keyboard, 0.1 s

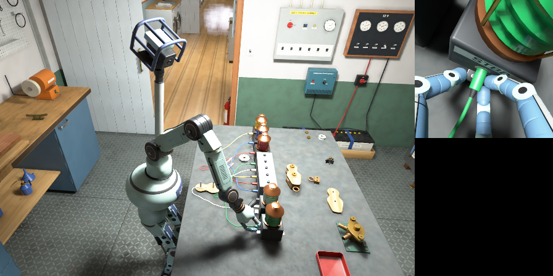R 258 1152 888, 60 79 -12, -13 -5 -99, 18, tips 0 -33 146, 8 5 147, -9 5 147. Base. Camera 1196, 1 57 82, 100 -1 0

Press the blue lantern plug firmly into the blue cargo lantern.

> x1
